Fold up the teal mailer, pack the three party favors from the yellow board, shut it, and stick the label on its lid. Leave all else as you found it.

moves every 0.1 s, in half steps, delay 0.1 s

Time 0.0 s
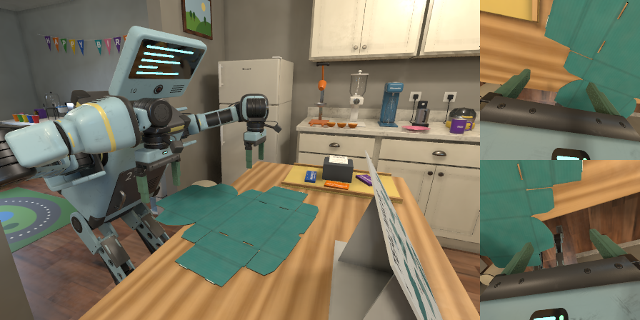C517 R444571406499600500456499410110e393530350 L514576486501600500456500410110e505533561

hold
R500496500e504508498 L500494500e502506498
R500484500e514518498 L500482500e504514496
R500468500e518518500 L500468500e506508494
R500454500e522512502 L502454500500500498500e504502492
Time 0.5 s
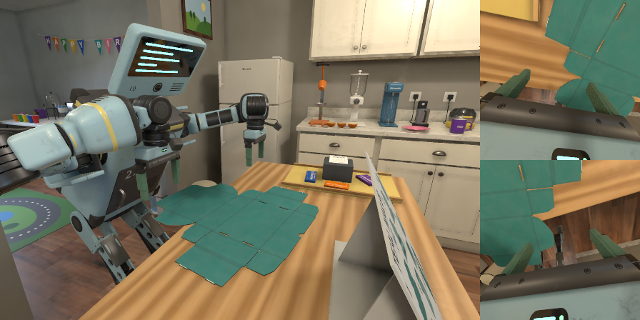C517 R444569406500600500455499410110e394531350 L514573486501600500456500410110e505535560

R498448500498500498500e518500504 L500448502e500494490
R500450500e512486506 L500448500e498484492
R500454500e508480506 L500454500500500500500e496478492
R500454500e506478506 L500454500e496474494
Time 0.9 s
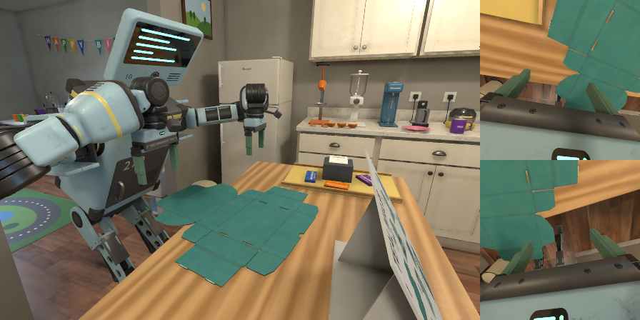C517 R444558406501600499456499410110e398531351 L514562486502600500456501410110e506533558

R500458500e504478506 L500458500e496476494
R500464500e502480506 L500464500e494478496
R500462500e502478508 L500464500e492476496
R500458500e502476510 L500458500e490474494
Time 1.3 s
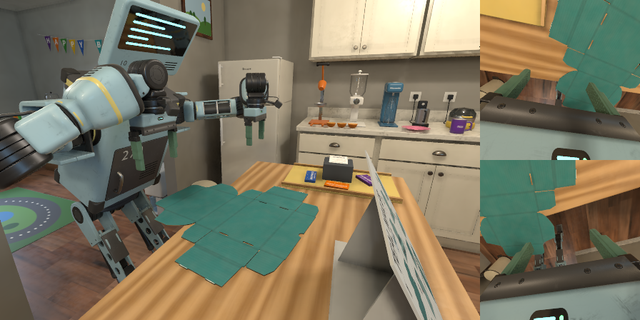C517 R444548406501600499456499410110e399527353 L514553486502600500456501410110e505528557

R500466500e496476510 L500466500e490480494
R500480500502500502500e490476508 L500480500500500502500e488488494
R502496500 L500498500e492508494
L502506500e498514494
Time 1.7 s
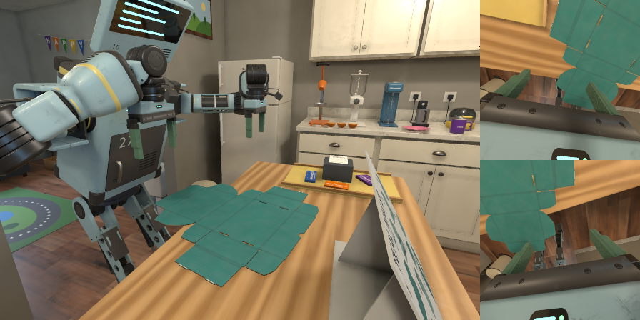C517 R444542406500600500456500410110e398521355 L514547486501600500456500410110e502523555

hold
hold
R498496500
hold
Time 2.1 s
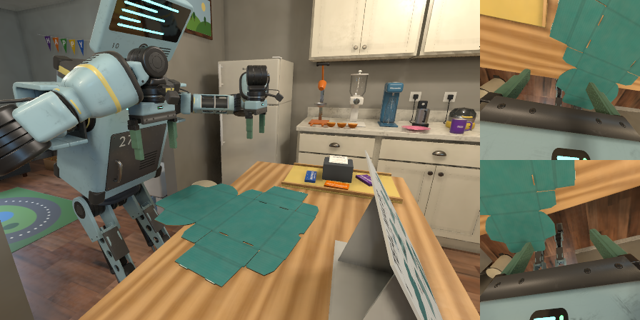C517 R444543406500600500455500410110e397521355 L514548486501600500456500410110e502525555

B506504494
B517512482
B529520471
R512502500500500502500 B536525465
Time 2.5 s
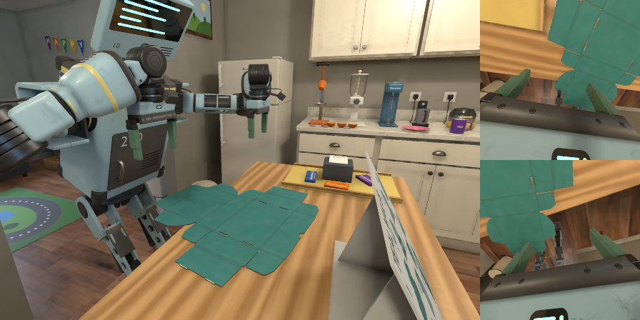C517 R445542404500600500452500412110e398521355 L518547482501600500453500412110e507525553

B536525465
R500500500 B529520470
B518512482
hold
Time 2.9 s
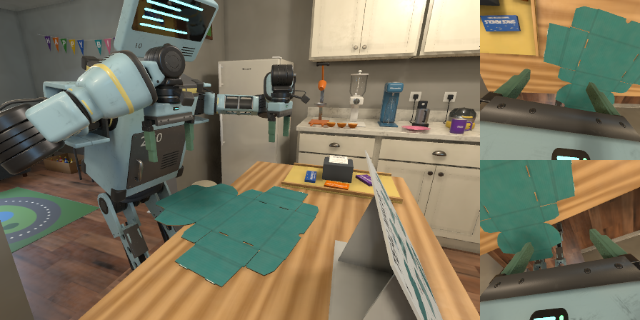C517 R456543401499600500444499417110e401521356 L536548471500600500445500417110e530525542

hold
hold
hold
hold
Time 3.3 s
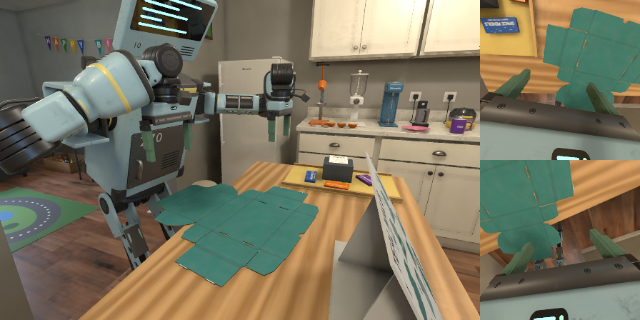C517 R454543401499600500444500417110e402521356 L534547471501600500444500417110e532525541

hold
hold
L498498500
hold
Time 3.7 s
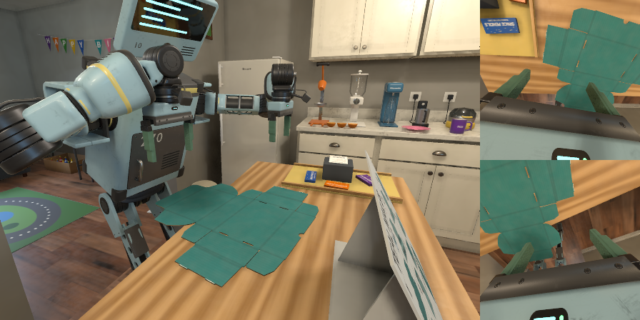C517 R455543401499600500444499417110e402521356 L535548471501600500444500417110e532525541

hold
R487496570538522512500e492478498 L472524492e500492506
R475486638574546525500e488480496 L440550486e500482510
R471466650580556535500e494502498 L428558485e500474508
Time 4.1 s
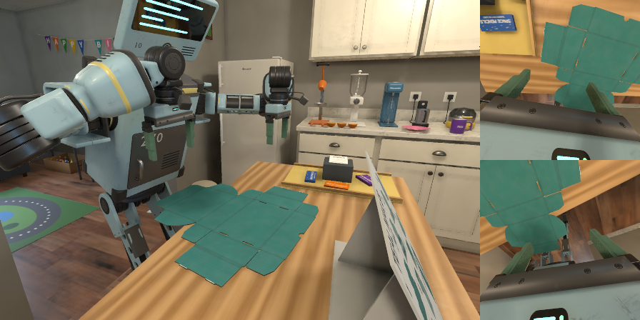C517 R453542410495598518435510425110e401519356 L531551469501600500444500417110e532524541

R473448634576554543500e502528500 L428558485e500476500
R481428616572550551500 L430558483500502502500e500494488
R487414602572548557500 L430560483e500516476
R499402584568546561500 L432556483
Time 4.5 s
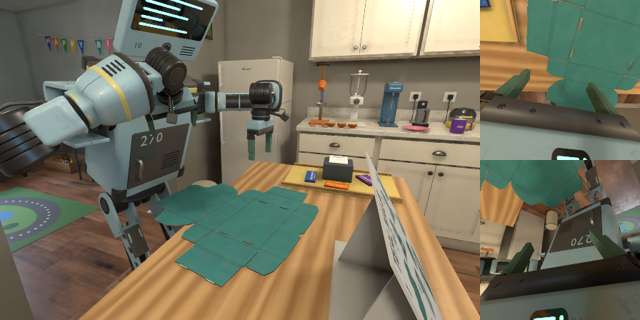C517 R448530438484570569408514465110e401522356 L516564466501600500444501417110e532521541

R509396568563544565500 L436554485
R526392552563542569500 L448542488
R542392536563542571500 L464532492
R560396516563540569500e494516500 L480516496
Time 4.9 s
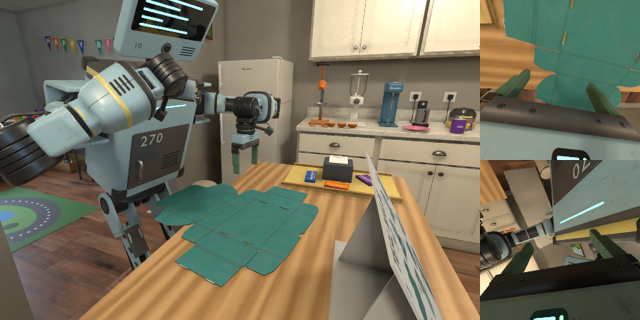C517 R452508452489524597403476495110e402527356 L503575463501600500444500417110e532527534

R576402499563540567500 L494506498
R596414477565544567500
R612430455565550567500
R625452433564554563500
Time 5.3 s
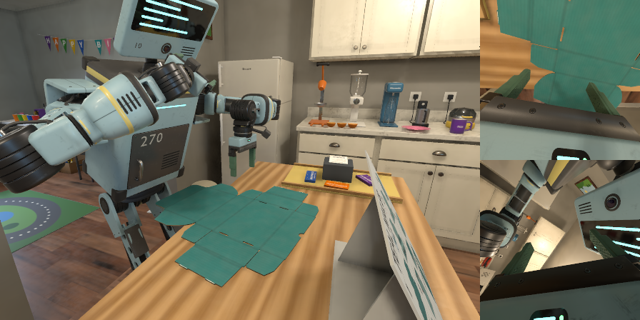C517 R469489450520480596426432501110e401530356 L502576463500600500444500417110e531528533

R629476415560558558500
R627506395558562558500
R619532381556562558500
R603560373556560560500e488508498
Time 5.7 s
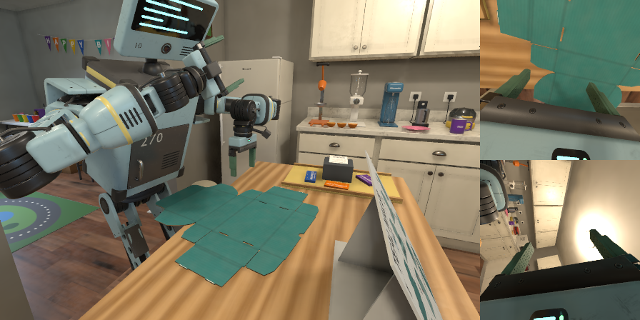C517 R496486431569464563461408490110e399533356 L502576463500600500443500417110e531528533

R583580375556558562500e492506500
R559600382557552564500e492508500
R539614392561548564500
R517630402567548567500
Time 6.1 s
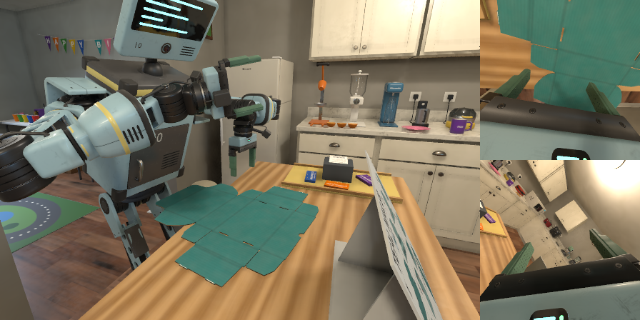C517 R512504406597487518495409460110e397534356 L502576463500600500443500418110e531528533

R497636416569548567500 L500498500
R475640436569546565500e496508502
R458638454570546563500e496506500
R444632470566546559500e498508502
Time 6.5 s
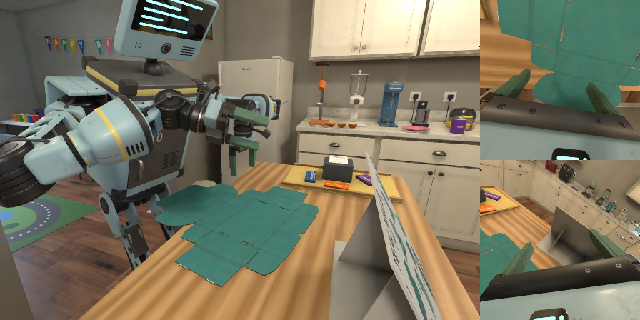C517 R510532389594533490511443418110e396537356 L502576463500600500443500417110e531528533

R430628483562548558500
R410618497560552562500
R392616509559556568500
R380598519551558568500e500498500
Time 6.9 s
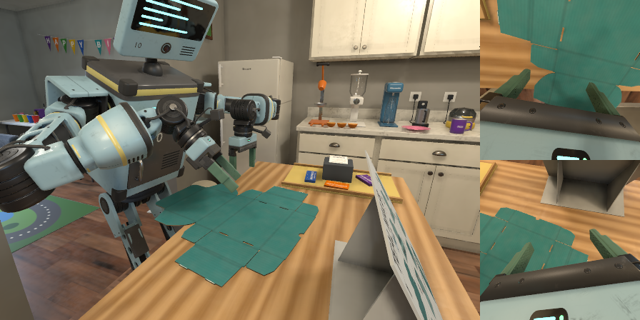C517 R493559387563576485491488401110e395540357 L502576463500600500443500417110e531528533

R374580525543558568500e498492498
R368558531535556570500e498496498
R374538531529550568500e496486496
R420518519516530544500e496480494
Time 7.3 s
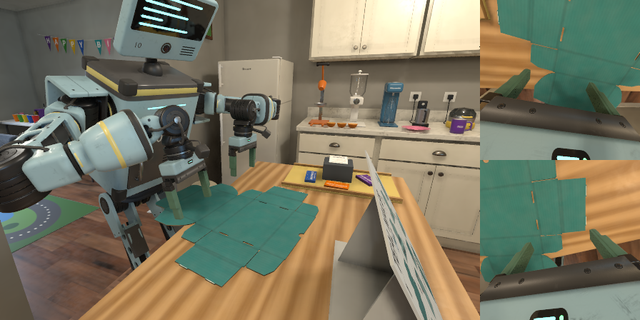C517 R465575392513599496451503413110e394540357 L502576463500600500444500417110e531528533

R472504508506510516500
hold
hold
R500516500500500500460 L500514500
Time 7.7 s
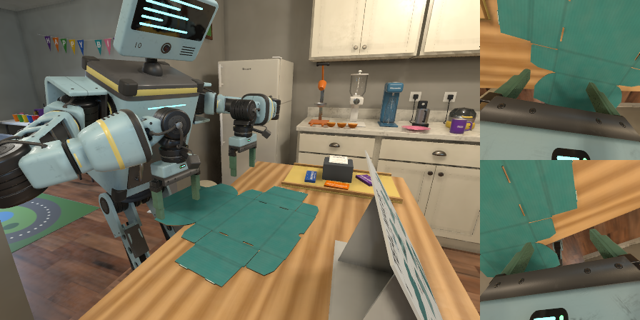C517 R458576394500600500444500417110e393537356 L502576463500600500444500417110e531528533

R498532502500500500460 L500530500
R496538502500500500460 L500538500
R498536500500500500460 L502536498
R498536502500500500460 L500536500
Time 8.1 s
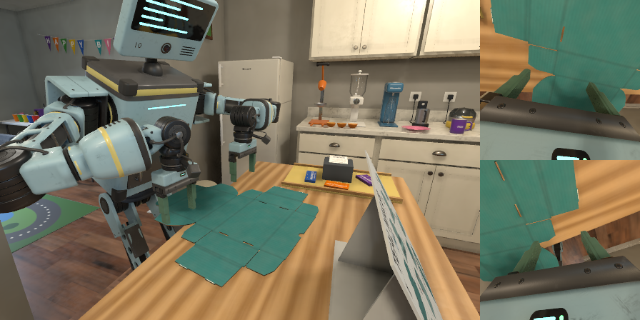C517 R458583394500600500444500417072e392539356 L502582463500600500443500418110e531530533

R496536502500502500460 L500534500
R496536502500502500460 L500534500
R496536502500500500464 L500534500
R498536502 L500534500
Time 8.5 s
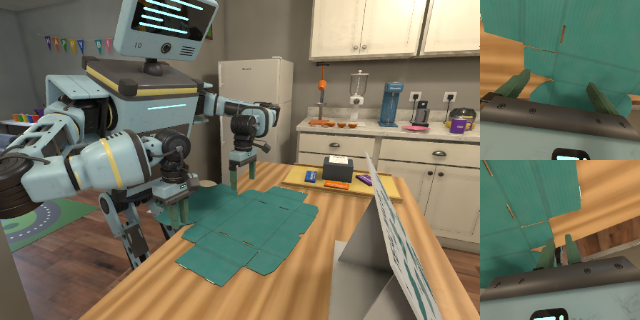C517 R457590395499600500443500418014e391543357 L502590463500600500443500418110e531535534

R498534502 L500532500
R498530502 L500528498
R498526500 L500526500
R500522500 L500522500
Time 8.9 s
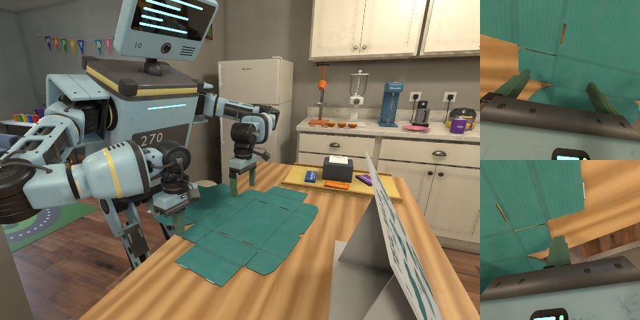C517 R457597395500600500443500418000e390546358 L502596462500600500443500418110e530538534

R500518500 L500518500
R500516500 L500514500e500500500
R500514500 L500512500
R500512500 L500512500
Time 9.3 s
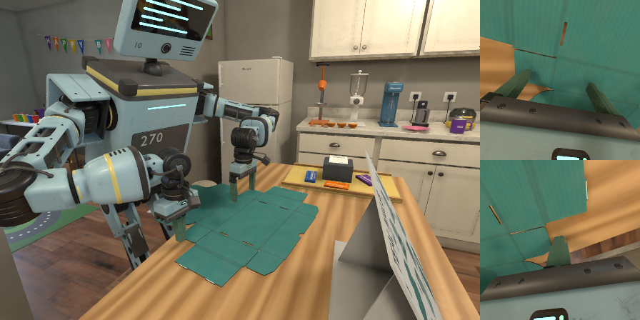C517 R457601395500600500443500418000e389548358 L502600463500600500443500418110e529540534

R500510500 L500512500
R500510500 L500510500
R500510500 L500510498
R500510500 L500510498
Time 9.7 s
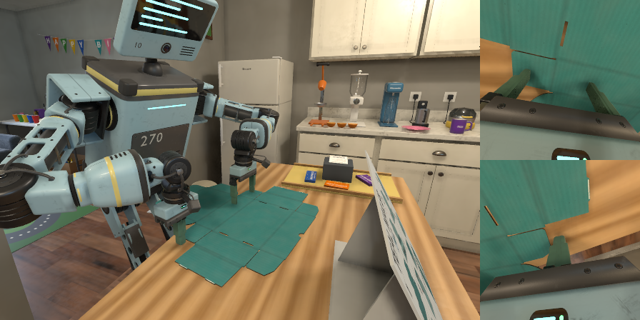C517 R457604395500600500443500418000e389549359 L502603463500600500443500418110e529541534

R500508500 L500510500
R500506500
L500506500500500502500
hold
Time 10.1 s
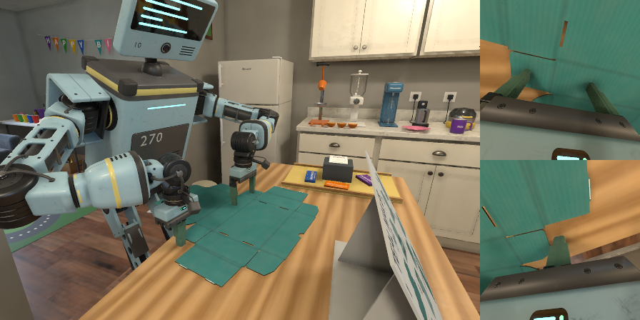C517 R457605395500600500443500418000e389549359 L502604462501600500443501418110e529542534

hold
R516502506 L500516500
R528500512 L500522500
R526502512 L500524500
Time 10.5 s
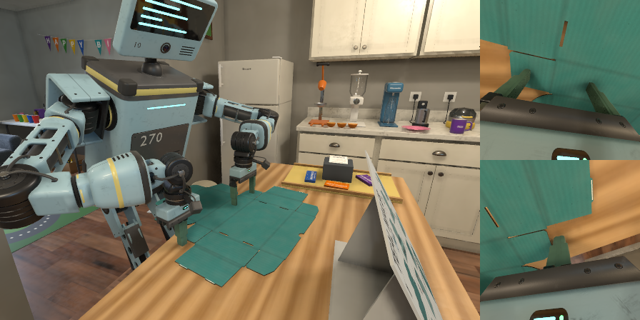C517 R458604396500600500443500418000e390550359 L502604462501600500443501418110e529542534

R514498506
R510486506e508490496
R510470508
R514458512
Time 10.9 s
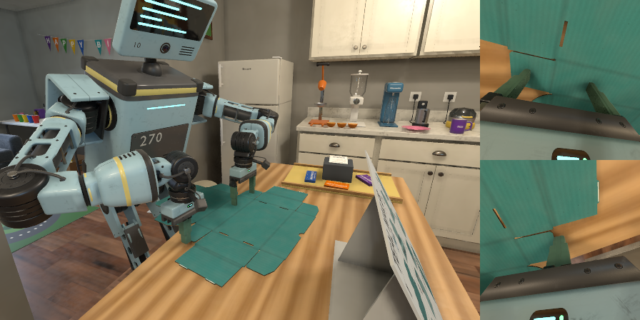C517 R460603397499600499443499418000e394550360 L502604462501600500443501418110e529542534

R518452518
R524450526
R526454530
R510470510
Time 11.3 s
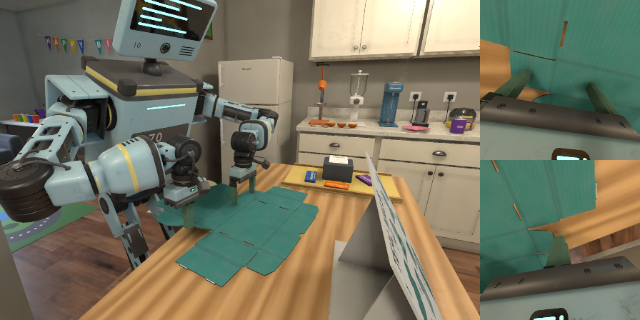C517 R462593400499600499443499418000e398546359 L502604462501600500443501418110e529542534

R492494482
R480548464
R480594466
R494576486
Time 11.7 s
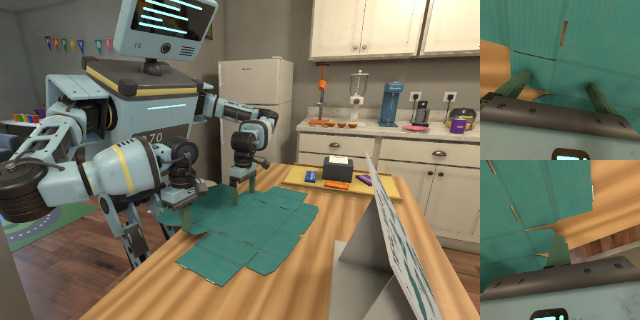C517 R460597397499600500443500418000e395546359 L502604462501600500443501418110e529542534

R508524508
R516484516
R516466518e524484498
R524452528
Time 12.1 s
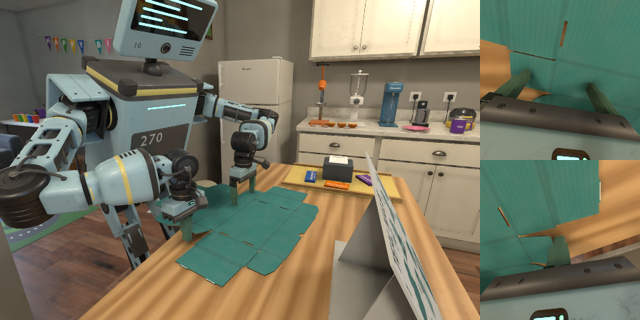C517 R461601398499600500443500418000e394550360 L502604462501600500443501418110e529542534

R532448540
R544454558
R551468568
R549490568
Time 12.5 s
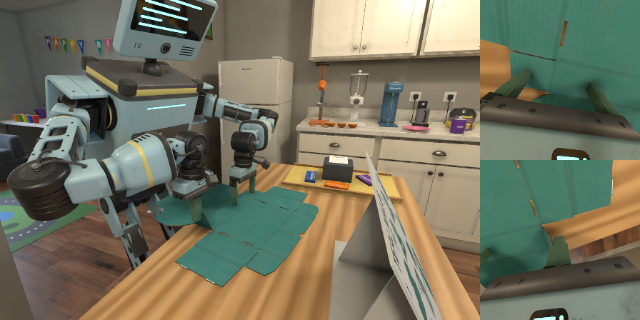C517 R468591408500600500443500418000e404547362 L502604462501600500443501418110e529542534

R544508560502500498500
R538526548514500490500
R530540538524500482500
R520548526530500480500
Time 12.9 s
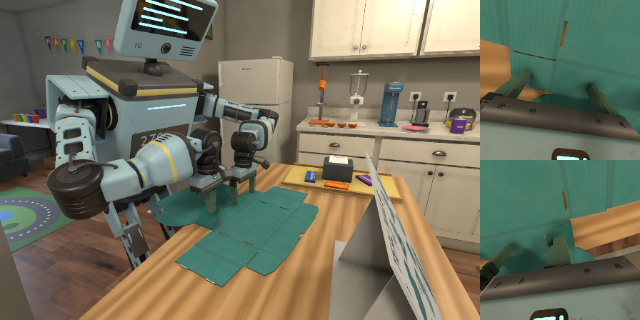C517 R476594420504600506443508418000e416551368 L502604462501600500443501418110e529542533

R514548516530500480500
R508534506518500486500
R504508500504500496500
R500454494490500508500e528466496
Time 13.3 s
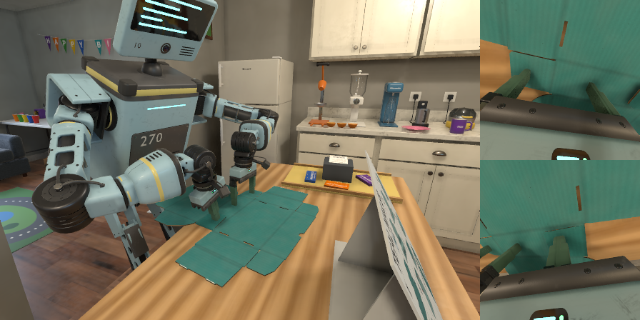C517 R478602423516596522446527421000e407558368 L502604462501600500443501418110e529542534

R492406486476500516500e556436494
R476394462470500520500e546422488
R462414444472500522536e520414478
R466456452482500514500e498438478
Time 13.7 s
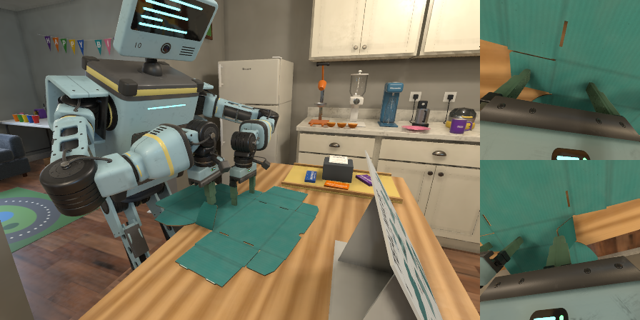C517 R475584418505600506444507418000e415548366 L502604462501600500443501418110e529542533

R478500474e488480488
R490526490
R498532496500500502500
R500536498
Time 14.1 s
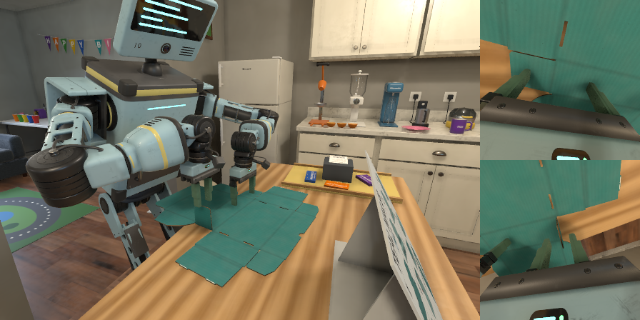C517 R470584413501600500444501417036e413541363 L502604462501600500443501418110e529542534

R504536498
R504536500
R504532500500500500464
R504520502
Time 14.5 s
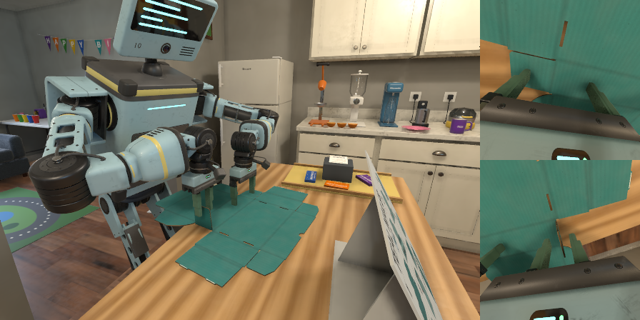C517 R471591414500600500443500418036e412545364 L502604462501600500443501418110e529542534

R506508504
R506502504
hold
hold
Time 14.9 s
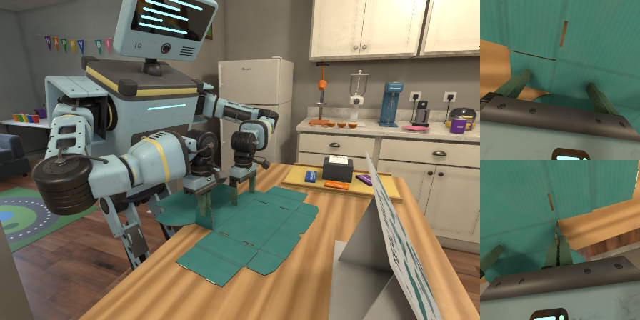C517 R471593414500600500444500417002e413546364 L502604462501600500443501418110e529542533

L500500500
L498478500
R500500494500500500500 L496458498
R494500490500498500500 L490454494500498500500
R490502480500494500500 L480472488500494500500e500484480
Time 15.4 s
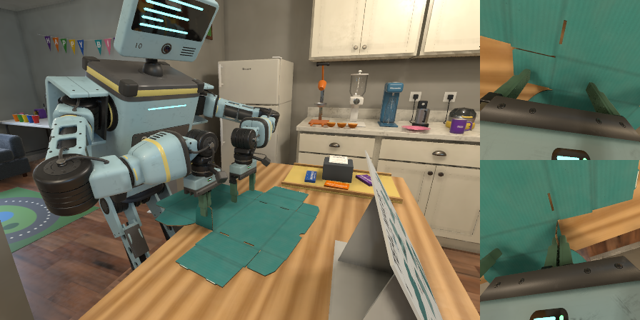C517 R472593414500600500444500417002e413546364 L502601462500600500443500418110e530540533

R486502472500492500500 L472492480500492500500e496494472
R484502464500490500500 L466500476500490500500e494504464
R482502460500488500500 L460502472500488502500e492510460
R482500458500486500500 L460502472500486500500
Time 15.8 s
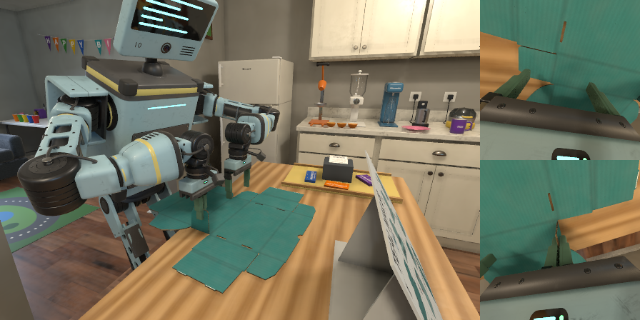C517 R469593408500600500449500414002e407544362 L496595458500600500448500414110e529539528

R482500458498488500500 L460500470500488500500
R484502464498490500500 L462502474500490500500
R486502470500490500500 L468500478500490500500
R490502478500492500500 L480500484500492500500
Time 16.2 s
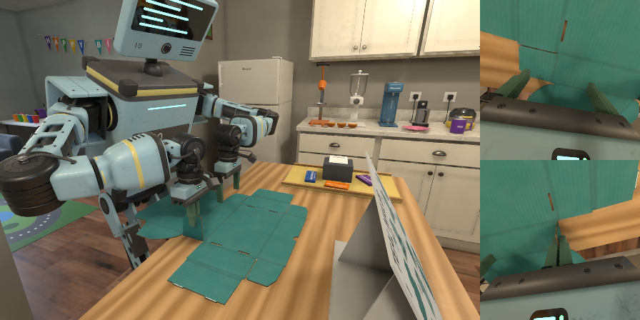C517 R465593400500600500457500410002e400543359 L488595452500600500456500410110e526541518

R494502486 L488500490500496502500
L494502496
R500502498 L496502498
hold
